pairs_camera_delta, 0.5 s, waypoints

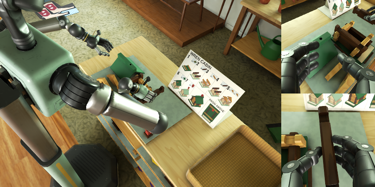R 63 10 1316, 61 24 75, 56 54 -63, 16, tips 0 -18 144, 23 16 146, 0 16 146, -23 16 146. L -208 -272 1392, 79 46 40, -15 78 -61, 36, tips 0 28 145, 23 -26 147, 0 -26 147, -23 -26 147. Base. Camera 1181, 2 -61 -79

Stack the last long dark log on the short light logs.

R: position x=-53 y=-43 z=+15 rotation rx=-2.4 ry=+1.6 rz=-0.2 grip=-14 thumb thumb_x=+0 thumb_y=+20 thumb_z=-9 index index_x=+0 index_y=-11 index_z=-4 middle middle_x=+0 middle_y=-12 middle_z=-5 ring ring_x=+0 ring_y=-10 ring_z=-4 | L: position x=+0 y=+0 z=-1 rotation rx=+0.0 ry=+0.1 rz=+0.0 thumb thumb_x=+0 thumb_y=+0 thumb_z=+0 index index_x=+0 index_y=+0 index_z=+0 middle middle_x=+0 middle_y=+0 middle_z=+0 ring ring_x=+0 ring_y=+1 ring_z=+0 | base forward=+0 left=+0 turn_left=+0.0
